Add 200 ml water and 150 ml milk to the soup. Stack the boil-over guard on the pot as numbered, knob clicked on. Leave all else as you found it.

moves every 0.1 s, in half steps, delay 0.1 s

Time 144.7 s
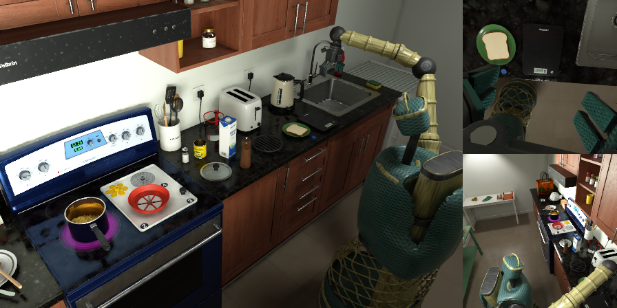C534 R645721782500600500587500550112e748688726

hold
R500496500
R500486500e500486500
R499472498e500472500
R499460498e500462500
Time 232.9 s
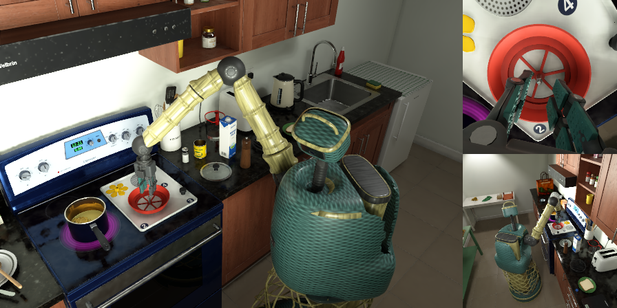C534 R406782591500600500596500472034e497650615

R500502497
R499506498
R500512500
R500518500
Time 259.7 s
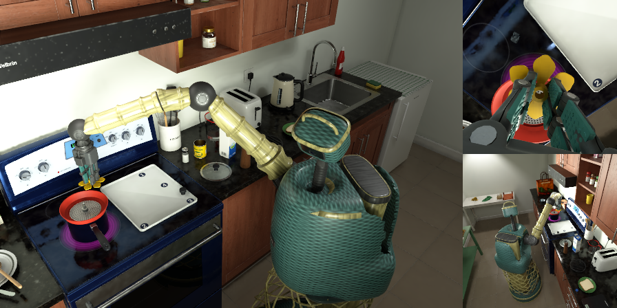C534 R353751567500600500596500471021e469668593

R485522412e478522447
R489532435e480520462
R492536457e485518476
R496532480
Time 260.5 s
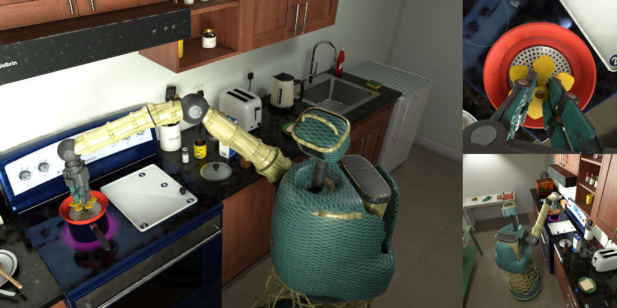C534 R349760548500600500596500471021e462674579

hold
hold
hold
R502500499
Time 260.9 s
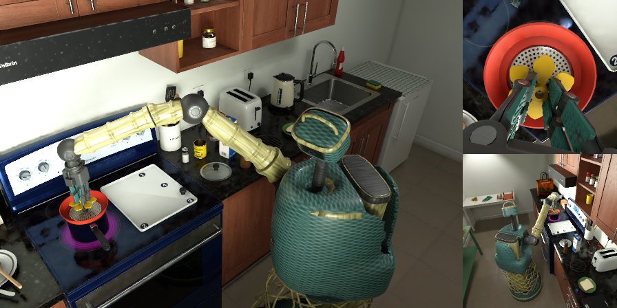C534 R349760548500600500596500471021e462674579

R501502502
R503506503
R501508502
R500510500
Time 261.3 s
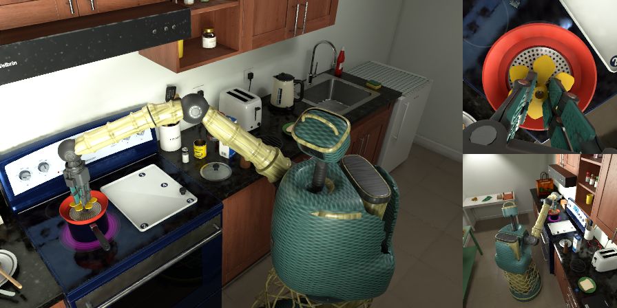C534 R349761549500600500596500471021e462674580

R502510499
R502510499
R500508500
R500510500
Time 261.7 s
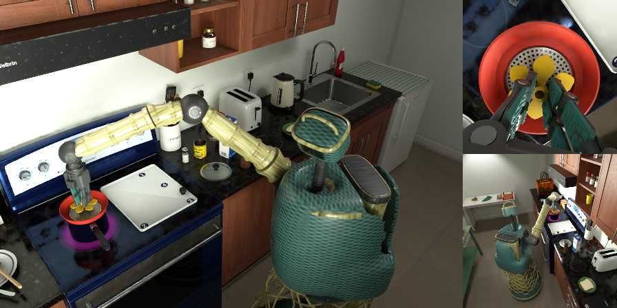C534 R349763549500600500596500471021e462675579

R500512500
R502510499
R502510499
R502510499
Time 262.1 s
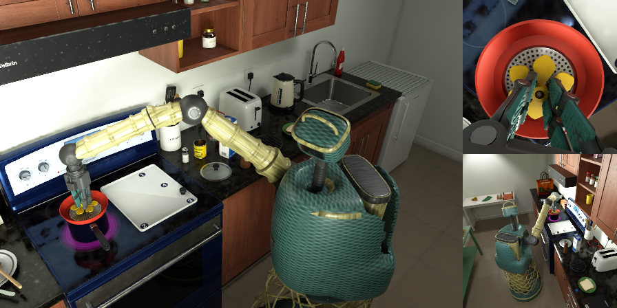C534 R349766549500600500596500471021e461675579

R500510500
R500510500
R500510500
R502506499
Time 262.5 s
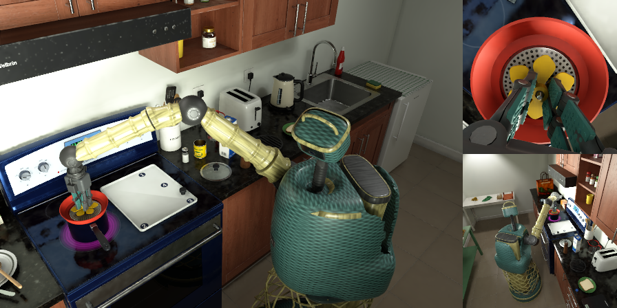C534 R349768549500600500596500471021e460676579

R502502499
hold
R500502500
hold
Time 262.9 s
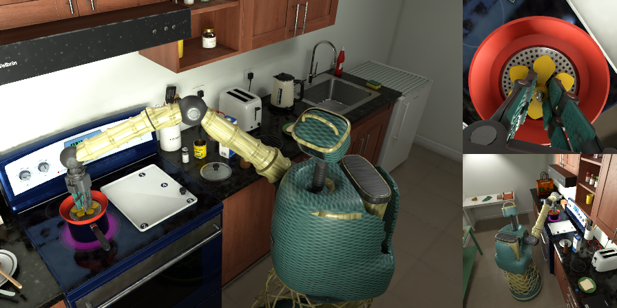C534 R349769549500600500596500471021e460676579

R500502500500500500525
hold
hold
hold
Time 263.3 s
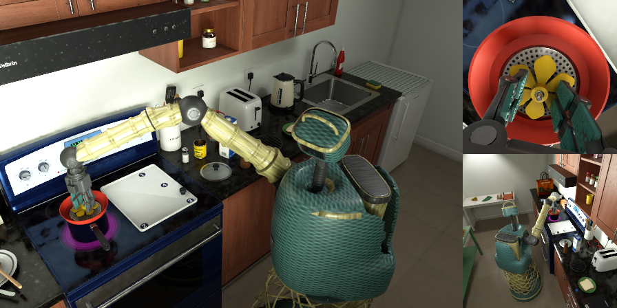C534 R349769549500600500596500471046e460676579

R500498500
R500494500
R500484500
R502474499
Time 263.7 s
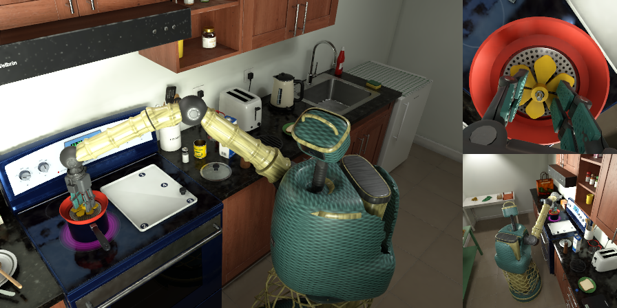C534 R349768549500600500596500471046e460676579

R503462500
R504454502e511486506
R520450511e523472517
R543452529e542454530
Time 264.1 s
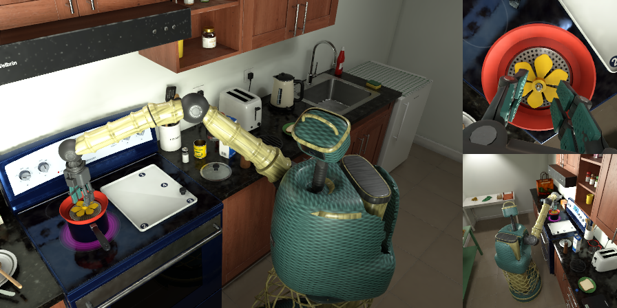C534 R350760549500600500596500471046e462674580

R568462545500500500510e558440542
R584474554e568436554
R592490560e574438558
R598502564e575444559
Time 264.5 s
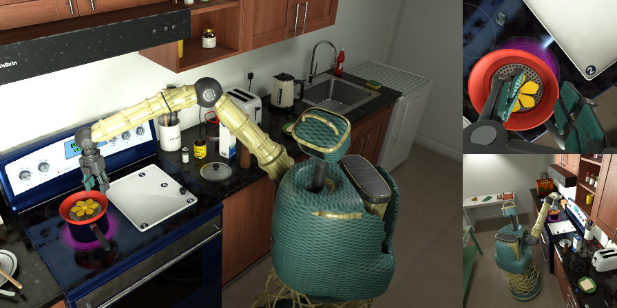C534 R366753559499600500596501471056e474661588

R603512567e577450561
R606518570e578456559
R606524570e577462558
R604528568e574468558
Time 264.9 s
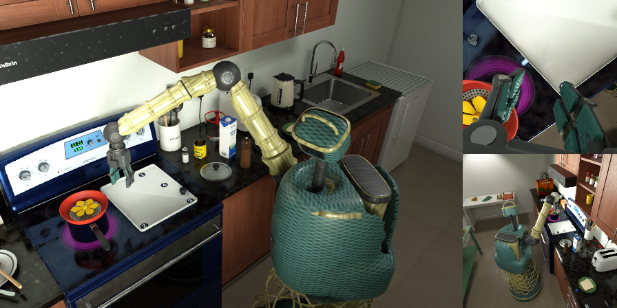C534 R388756574499600500596501471056e492650601

R603532567e571474555
R603536567e570480550
R603542567e568484547
R602546565e563486546
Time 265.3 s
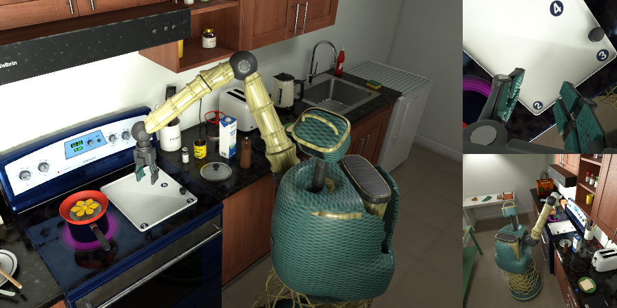C534 R411764588499600499596501471056e508644614

R596546562e557490541
R587548557
R576546551e535482483
R564544540e519476446
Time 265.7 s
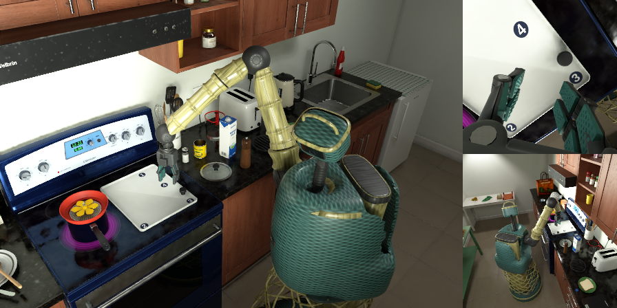C534 R431774601499600499596500471056e522642623

R549538529e506482452
R537534524e499494480
R525528520e497500497
R516520512e497502503
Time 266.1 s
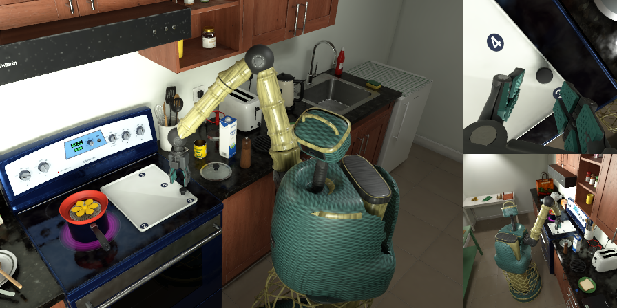C534 R441783608500600499596500471056e524638615

R508510503e497502500
Re499500498
hold
hold
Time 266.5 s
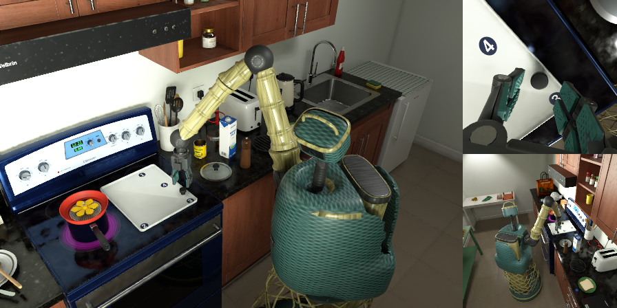C534 R443785609500600500596500471056e524639616

hold
R500502497
R500508500
R500514500
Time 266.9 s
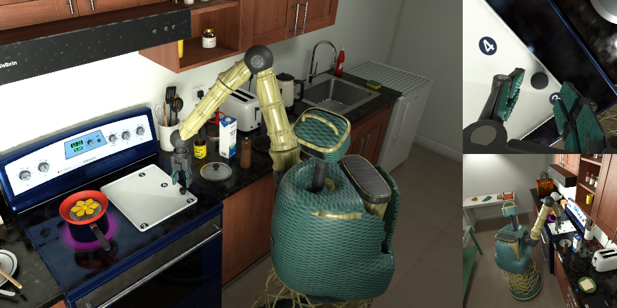C534 R443785608500600500596500471056e524639616

R499522498
R500528497
R502530499e474510501
R502530499e474510501
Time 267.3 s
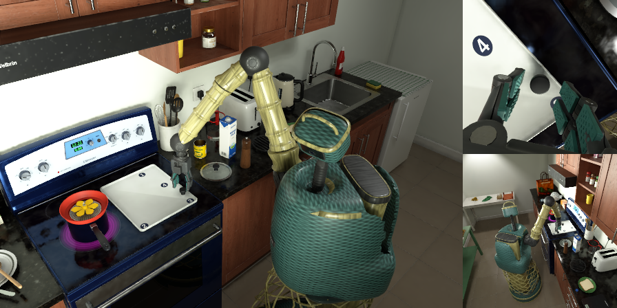C534 R442790608500600500596500471056e520640615

R500528500e476510500
R500522500e482508500
R502514499e489504499
Re494502500
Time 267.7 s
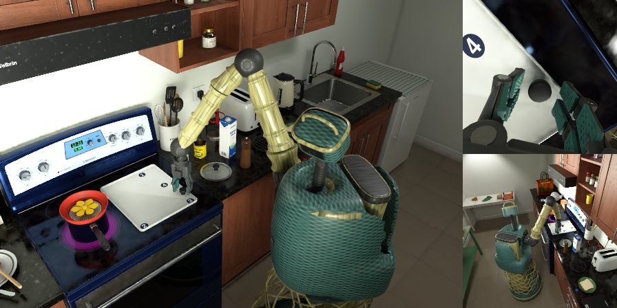C534 R443796609500600500596500471056e515642615

hold
hold
R499500498500500500460
R500500500500500500460
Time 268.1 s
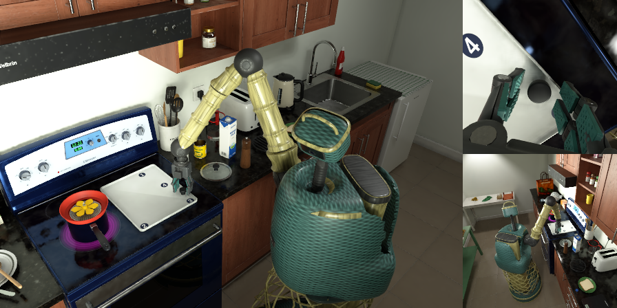C534 R443796608500600500596500471056e514642615

R500500500500500500460
R500500500500500500469
hold
hold
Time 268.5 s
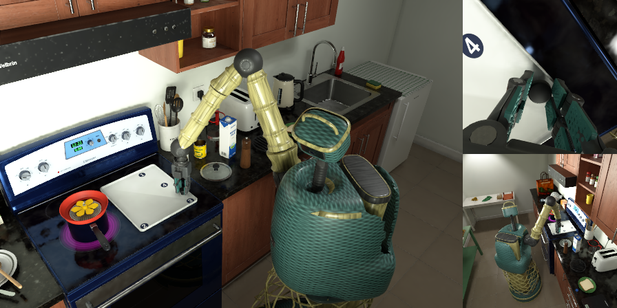C534 R442796609500600500596500471030e514642615

R502496499
R502490499
R502478499
R497470497
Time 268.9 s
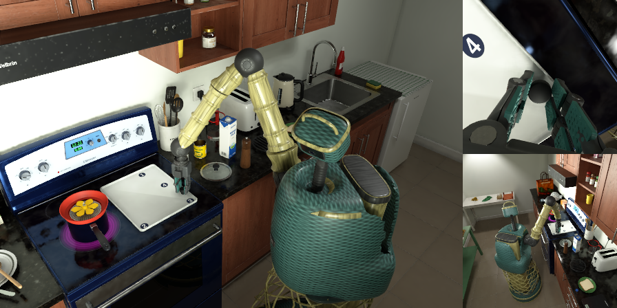C534 R443795609500600500596500471030e515642615

R486460491e521492497
R473454481e516492494
R457450471e505494488
R443448462e493498482
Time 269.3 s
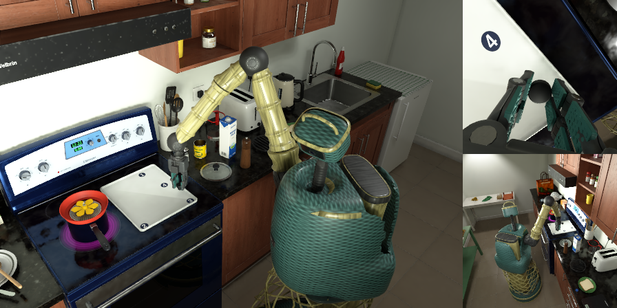C534 R438786606500600500596500471030e519640614

R430446452e482500476
R422446446e471502472
R415448441e463506469
R408450440e457512466
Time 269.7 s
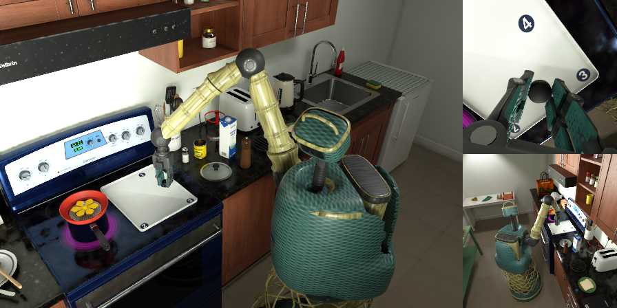C534 R423774595501600500596499471030e515640609

R407452438e452516463
R405454437e449516462
R405456437e445520461
R405460437e442524458
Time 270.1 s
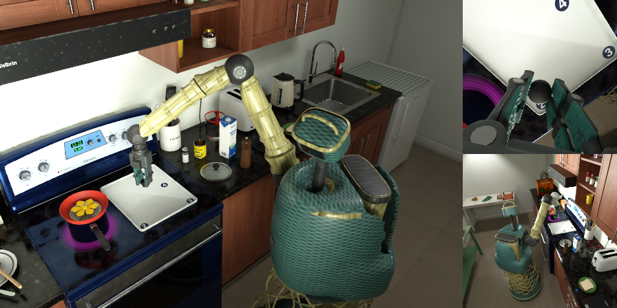C534 R402763582501600500596499471030e504643600

R404464435e438530456
R403466434e437534454
R402468436e434540454
R404472438e432544453
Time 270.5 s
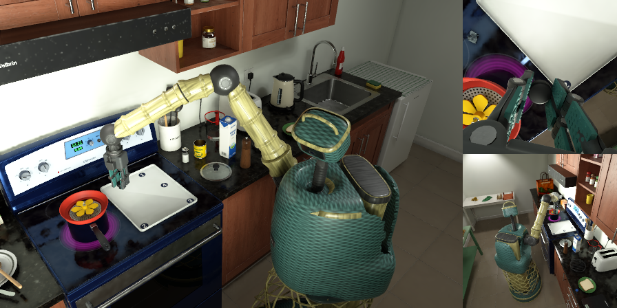C534 R380755568501600500596499471030e490649591

R407480438e434550454
R412488441e435554456
R420498448e439556457
R431506454e443554462
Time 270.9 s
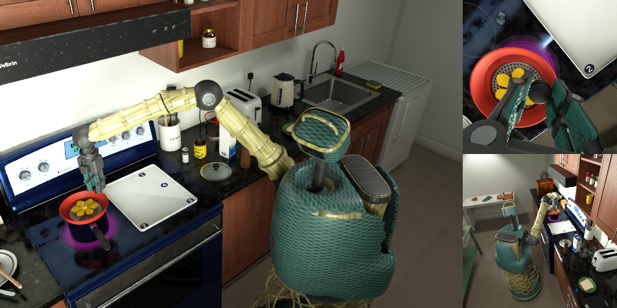C534 R360751555501600500596499471030e475660580

R446518465e455546470
R463528476e467536481
R484526490
R496516498
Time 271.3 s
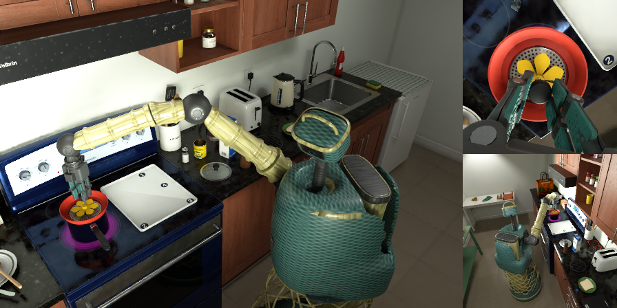C534 R349756549501600500596499471030e465671573

R503506500
hold
hold
R500500500
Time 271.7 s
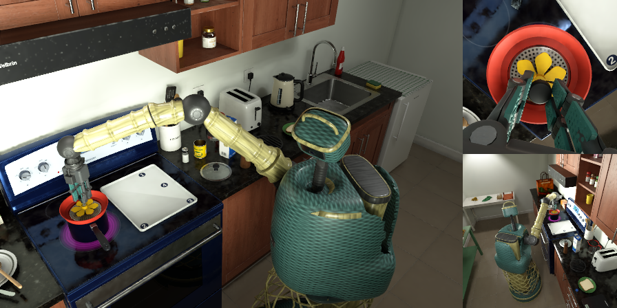C534 R350757549500600500596500471030e464672573

hold
hold
R500502500
R500504500
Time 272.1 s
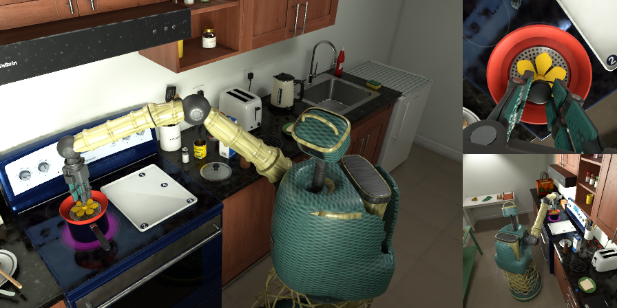C534 R349757549500600500596500471030e464672573

R500506500
R500506500
R500508500
R500508500
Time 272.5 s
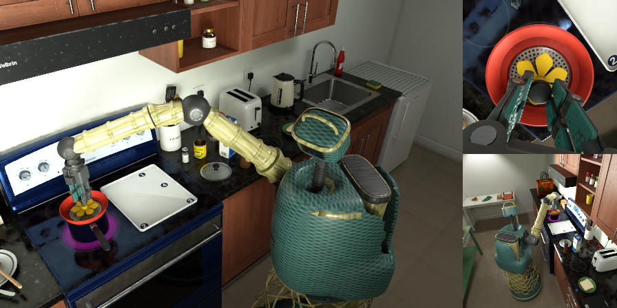C534 R349759549500600500596500471030e463672573

R501510502
R501512502
R500500500
hold
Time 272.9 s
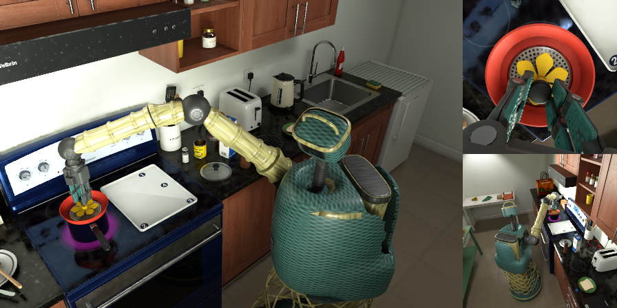C534 R349759549499600499596500471030e463672573

hold
hold
hold
hold
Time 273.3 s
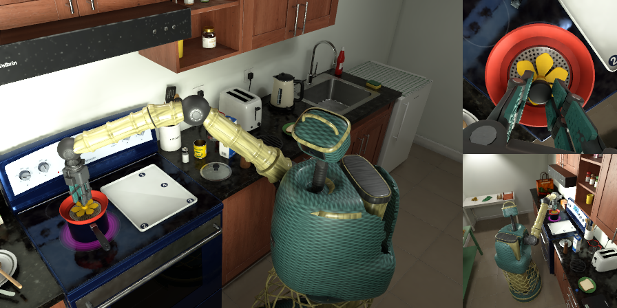C534 R349759549500600500596500471030e463673573

R501500502
hold
R503500500
R503504500
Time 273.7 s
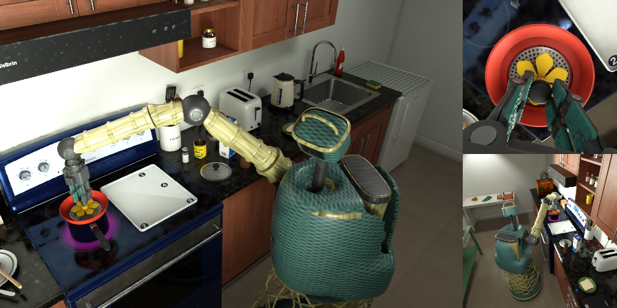C534 R349759549500600500596500471030e463672573

R503508500
R501512502
R500514500
R500500500
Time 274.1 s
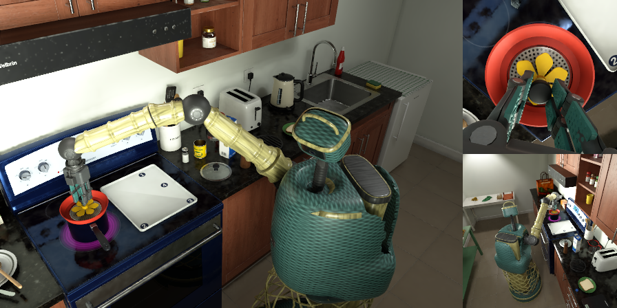C534 R350759549499600499596500471030e464672573

hold
hold
hold
hold
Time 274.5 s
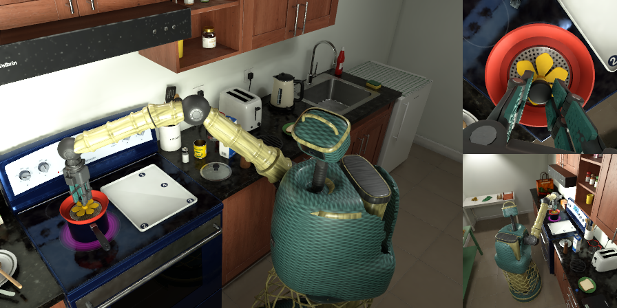C534 R350759549500600500596500471030e464672573

hold
R500502500
R500504500
hold
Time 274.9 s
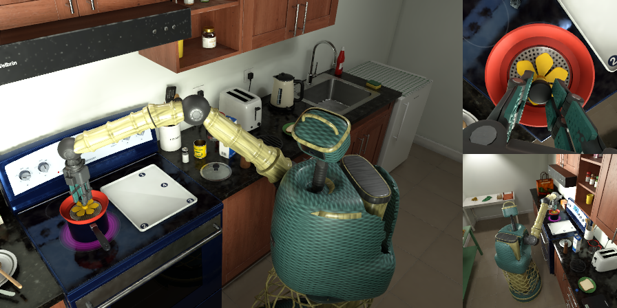C534 R349759549500600500596500471030e464672573

R500506500
hold
hold
R502502499
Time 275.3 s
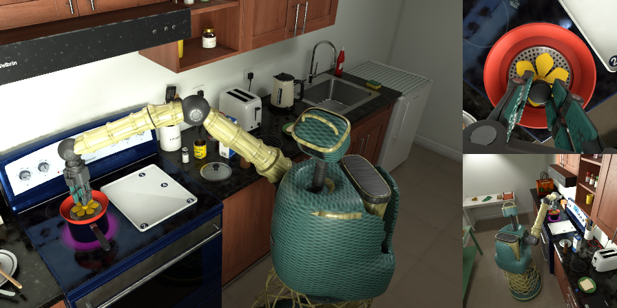C534 R349760549500600500596500471030e463673573

R502504499
R500508500
R500510500
R500508500
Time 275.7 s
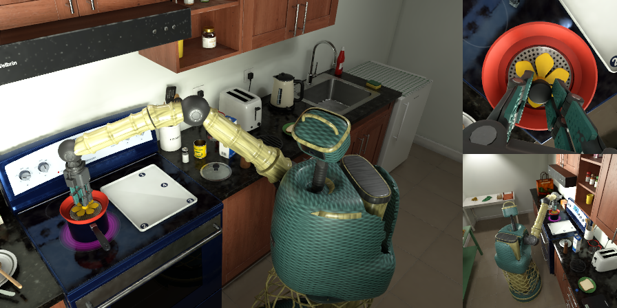C534 R350761549500600500596500471030e463673573

R500512500
hold
R500514500
hold
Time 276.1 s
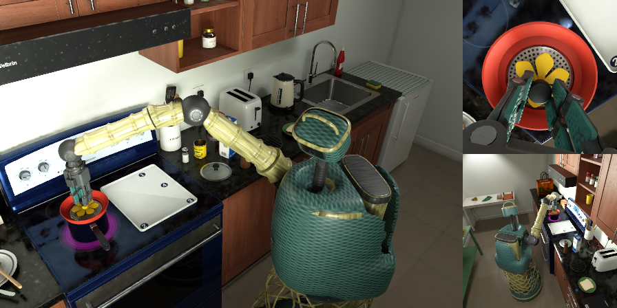C534 R350761549500600500596500471030e463673573

R500512500502500499500
hold
R500510500
R500500500500500500500
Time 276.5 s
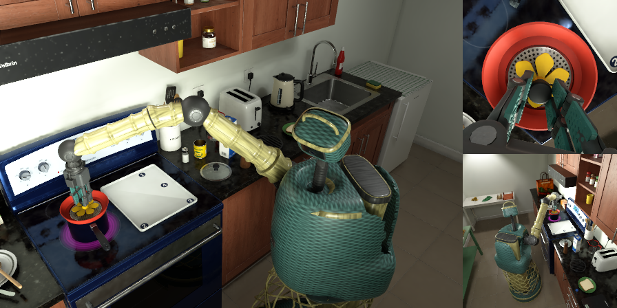C534 R350761549500600500596500471030e463673573

hold
hold
hold
hold
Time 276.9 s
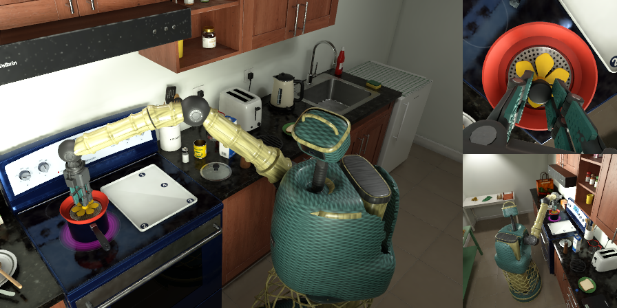C534 R349761549500600500596500471030e463673573

R500506500
R500514500
R500524500
R500534500
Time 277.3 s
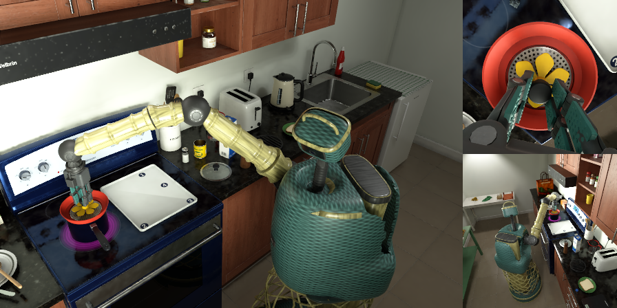C534 R350761549500600500596501471030e463673573

R499544498
R499550498
R500550500
R498548501
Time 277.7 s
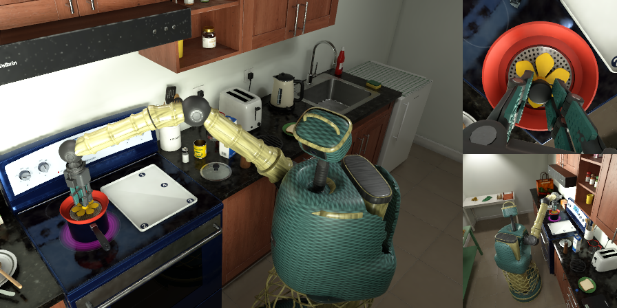C534 R350762549499600500596501471030e463673572

R498538501
R498524501
R500514500
R500506500
